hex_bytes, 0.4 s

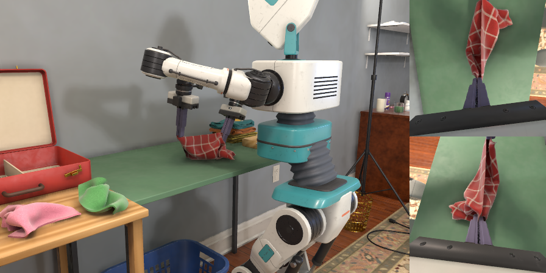R 80 354 1604, -34 91 -24, -64 -4 76, 2. L -101 289 1448, -10 99 11, 78 14 -61, 2. Base. Camera 421, 0 20 98, 100 0 0

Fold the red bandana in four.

78B8E88CC8527F97D8FFF80F7509AD7F57ED8D1FFF800800800
